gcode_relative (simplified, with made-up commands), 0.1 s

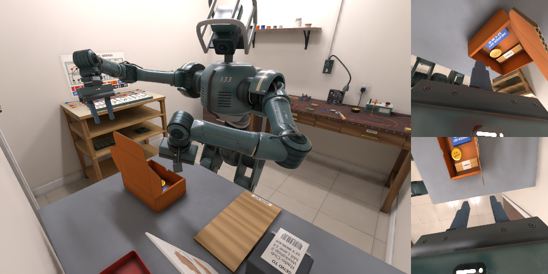R 530 -191 282, -1 19 -98, 100 5 0, 44. L 438 111 152, -17 -37 -91, 58 -79 21, 0. Base. Camera 788 576 551, -65 -62 -44, -69 73 0

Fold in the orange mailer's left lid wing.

T1 G91 G1 X1.8 Y23.6 Z4.7 A-2.0 B-0.1 C-0.2 S43.7
T2 G91 G1 X1.3 Y14.0 Z3.0 A-3.5 B3.4 C5.5 S0.0
